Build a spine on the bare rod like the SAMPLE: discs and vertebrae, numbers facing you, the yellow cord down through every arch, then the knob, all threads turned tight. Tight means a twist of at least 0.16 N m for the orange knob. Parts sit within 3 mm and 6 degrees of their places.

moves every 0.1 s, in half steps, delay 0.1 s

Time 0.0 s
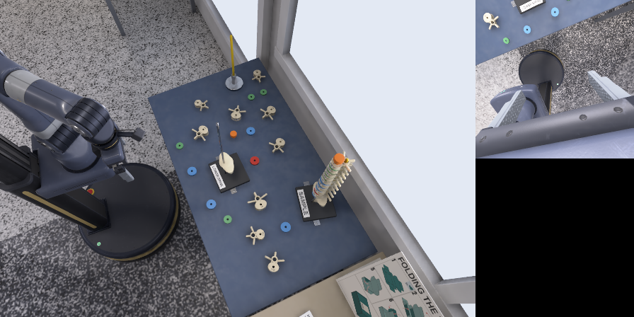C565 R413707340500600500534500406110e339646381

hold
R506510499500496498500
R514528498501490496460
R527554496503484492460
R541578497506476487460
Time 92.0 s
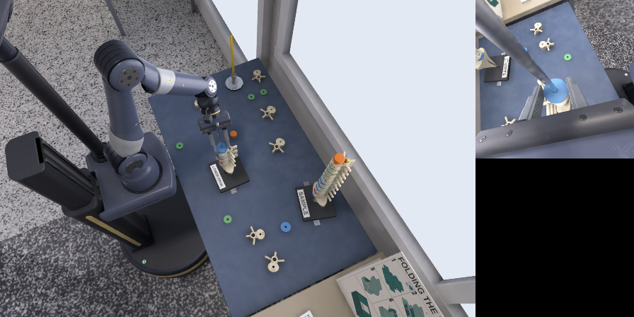C565 R478761376521574436406499467040e423651380

R498520498
hold
hold
hold
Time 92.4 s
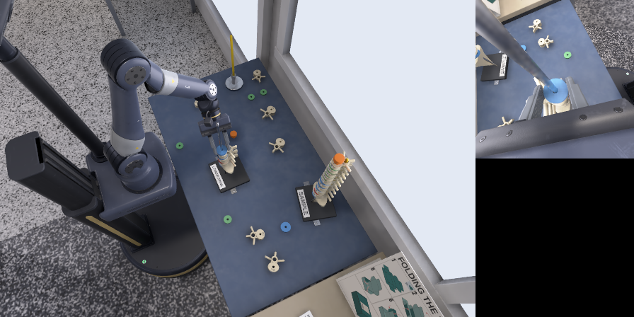C565 R478765376522574437406499467040e426652382

R500500498500500500514
R500498500500500498500
R497484508
R494470521
R504476551500496500500
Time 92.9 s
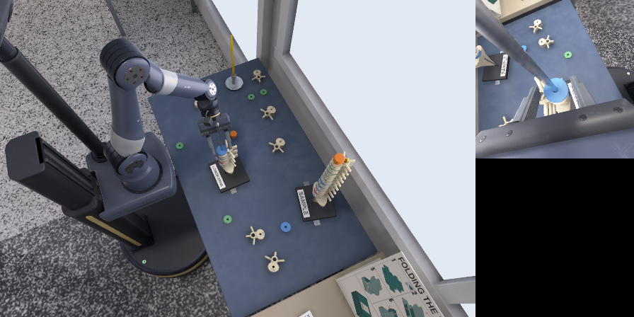C565 R477764376522574437406500467054e425652382

R517492580500490500540
R532516590500486502540
R542534588500486502535
R549546585502484500500
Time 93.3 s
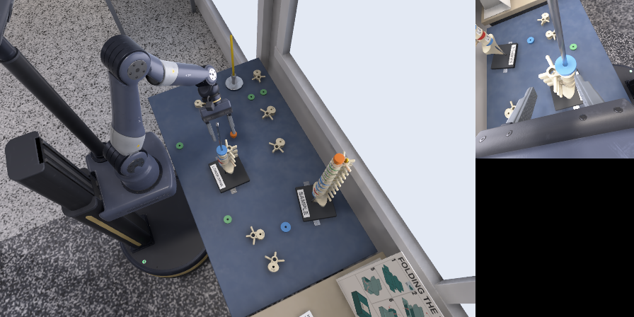C565 R481762391526574438408499461071e426654388

R549548585502482498500
R550548581502484500500
R554550582500484500500
R554552580500482498500
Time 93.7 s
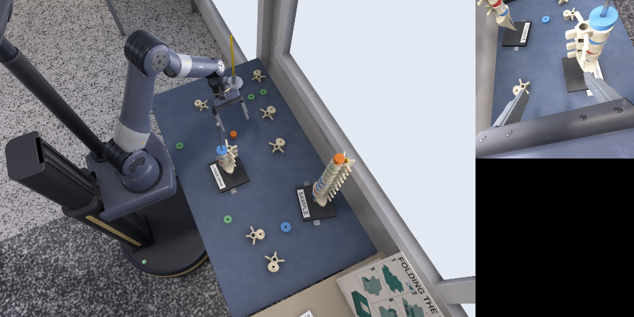C565 R491772410533575442413499450097e435664402

R554552580502482498500
R554550580502482500500
R554550580502482500500
R554552578502484500500
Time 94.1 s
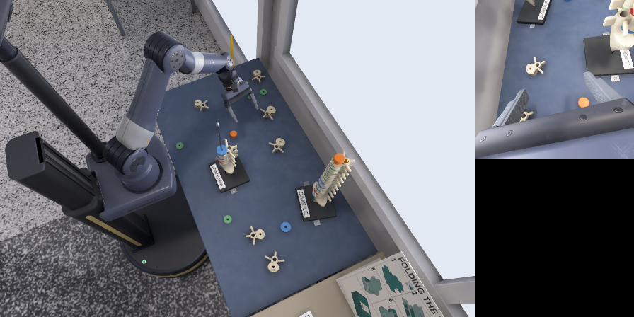C565 R502783428539574446420499440097e442678415

R554552578500484498500
R555552576500482498500
R551552573502482498500
R547550562502486500500
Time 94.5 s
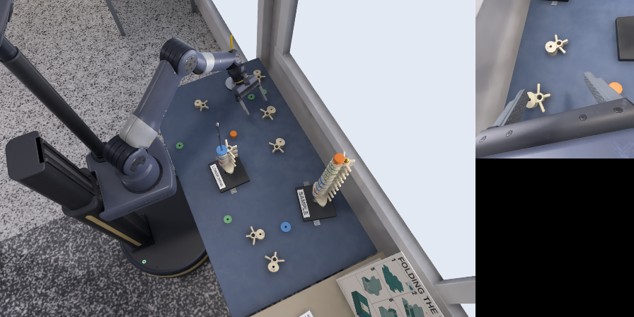C565 R514795446546574451428499431097e448694424

R541544547500488500500
R530536527500492498500
R518526511502496498500
R508514501
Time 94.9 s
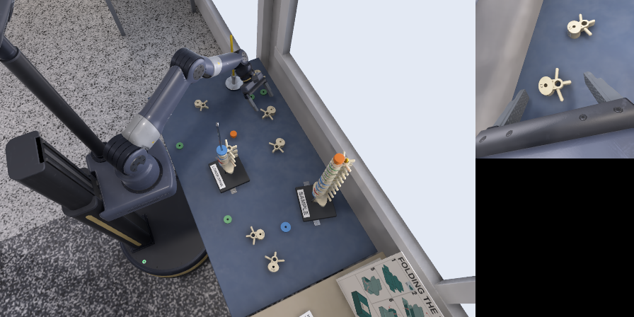C565 R522805457550574455434499425097e452710430

hold
R500498498500498500500
hold
hold
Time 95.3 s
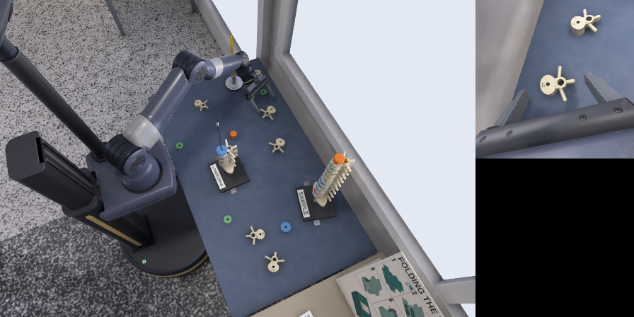C565 R523807457550575456435499424097e453711430

hold
hold
R498498498
R496498497
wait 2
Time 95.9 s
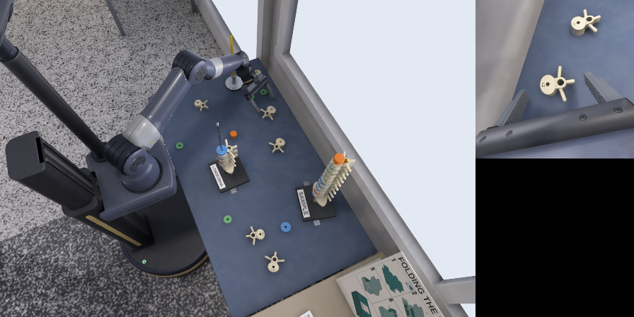C565 R523807457550575456435499424097e452711430

hold
R506510491
R513524484
R517538481
R519546483
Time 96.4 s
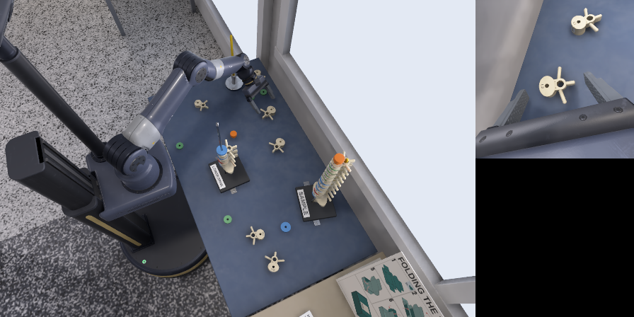C565 R524810456550575456435499424097e454713430

R515546484
R510538487
R505528493
R503520496
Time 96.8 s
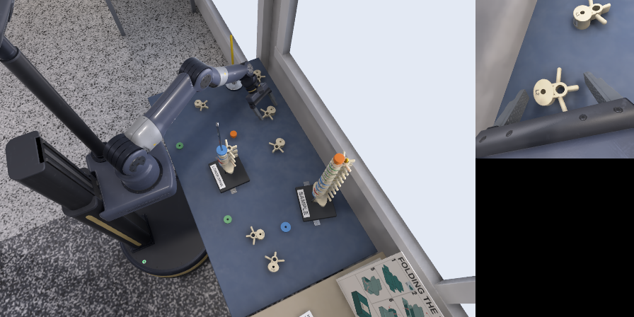C565 R528819453550575456435499424097e457721429

R500510498
hold
hold
R498496498500498498460
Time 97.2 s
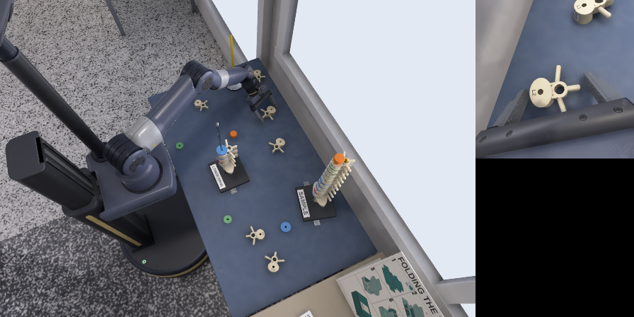C565 R528823453550575456435499424097e457723429

R498498498500498498460
R498498498500500500460
R498498498502500500460
R498498498502500500460
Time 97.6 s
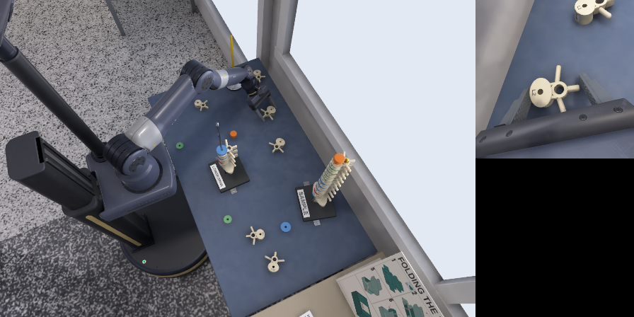C565 R528823453551574456435500424078e457723429

R500498498500500500490
R500498498500500500490
R498498498500500500490
hold
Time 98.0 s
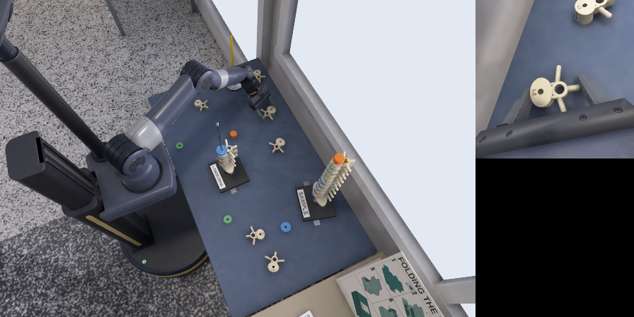C565 R528822453551574457435500424077e457722429

hold
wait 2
R499478496500498500500
R495454493502494502500
R488424486505484505500
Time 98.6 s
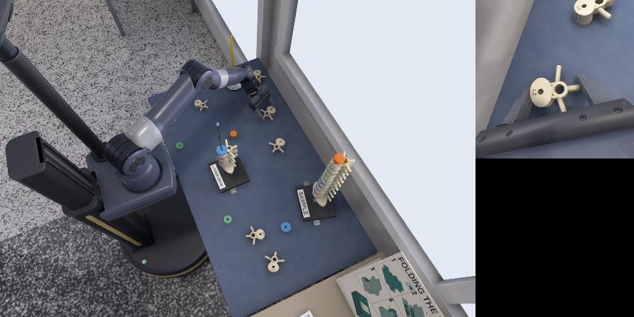C565 R528821452551574457436500423077e457721429

R480406476505472507500
R473398467506464511500
R470398463506458513500
R466400460506454513500
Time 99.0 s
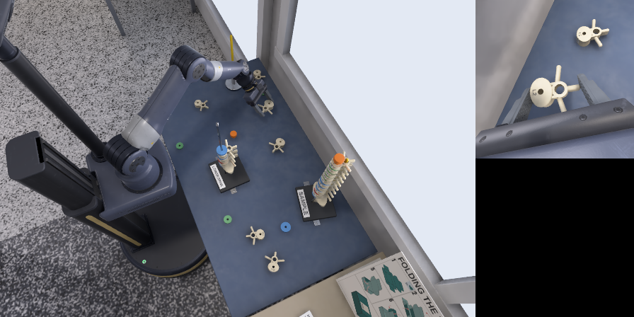C565 R524803448554579470452500412077e453696421

R464404460504452513500
R462404457502452512500
R463404455502450512500
R461404455500448512500
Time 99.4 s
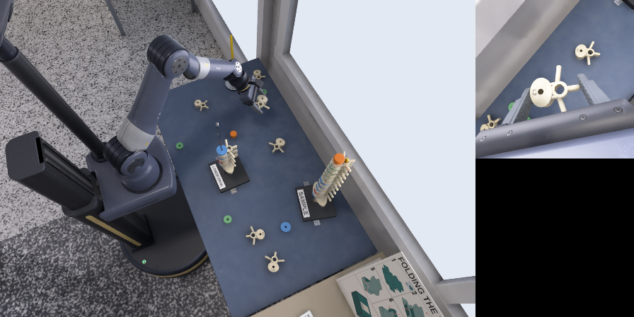C565 R517782440553584492485500401077e444671404

R459404453498448510500
R461408455499448506500
R461412453499448506500
R461412451499446504500
